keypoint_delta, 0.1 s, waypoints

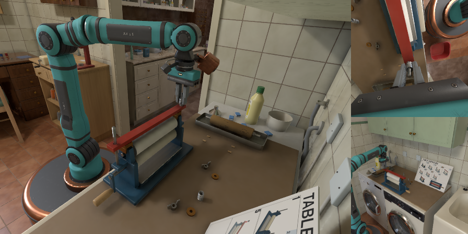R 43 289 647, 0 100 0, -82 0 58, 17. Base. Camera 510, 3 49 87, 100 -7 0

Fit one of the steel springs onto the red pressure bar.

R500501501513500489486501508 B500500500
